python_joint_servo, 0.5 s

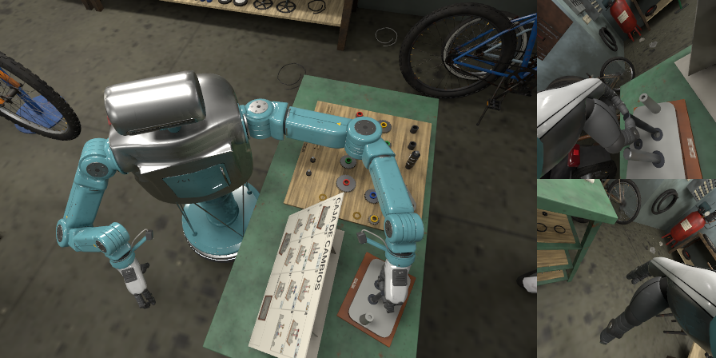R joints 31 42 -22 144 31 -107 48, 425 -226 17, -10 0 -100, 100 0 -10, 96, tips 15 -12 123, 21 106 124, 4 106 125. L joints 110 62 -90 73 94 -56 -3, 663 421 133, 3 -3 -100, -97 24 -4, 3, tips 19 -33 107, 18 -58 109, 6 -45 63. Torso joints 168. Base. Camera 741 138 1026, -49 8 -87, 26 96 -6
right.servo_j([0.549, 0.729, -0.390, 2.514, 0.544, -1.872, 0.832])
right.gripper.move(0.096)
right.move_thumb(0.015, -0.012, 0.123)
right.move_index(0.021, 0.106, 0.124)
right.move_middle(0.004, 0.106, 0.125)
left.servo_j([1.919, 1.078, -1.565, 1.276, 1.635, -0.974, -0.047])
left.gripper.move(0.003)
left.move_thumb(0.019, -0.033, 0.107)
left.move_index(0.018, -0.058, 0.109)
left.move_middle(0.006, -0.045, 0.063)
torso.move(0.168)
base.move(0.000, 0.000, 0.000)

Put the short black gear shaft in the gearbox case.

left.servo_j([1.905, 1.094, -1.566, 1.296, 1.630, -0.959, -0.043])
left.gripper.move(0.000)
left.move_thumb(0.021, -0.049, 0.098)
left.move_index(0.022, -0.042, 0.098)
